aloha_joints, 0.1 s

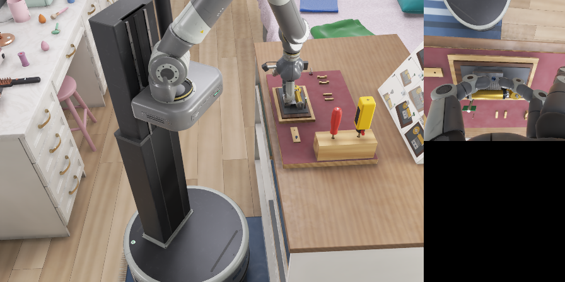R joints -28 33 28 123 -34 36 -56, 314 360 77, -4 2 -100, -52 85 4, 15, tips 0 -20 158, 30 125 157, 0 18 160, -30 125 157. Torso joints 832. Base. Camera 776 -868 1066, -41 61 -68, 86 51 -6
[-0.495, 0.571, 0.494, 2.139, -0.586, 0.629, -0.986, 0.10, 0.000, -0.020, 0.158, 0.030, 0.125, 0.157, 0.000, 0.018, 0.160, -0.030, 0.125, 0.157, 0.832, 0.000, 0.000, 0.000]

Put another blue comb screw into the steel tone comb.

[-0.469, 0.537, 0.516, 2.142, -0.566, 0.662, -1.008, 0.10, 0.000, -0.020, 0.158, 0.030, 0.124, 0.158, 0.000, 0.018, 0.160, -0.030, 0.124, 0.157, 0.832, 0.000, 0.000, 0.000]
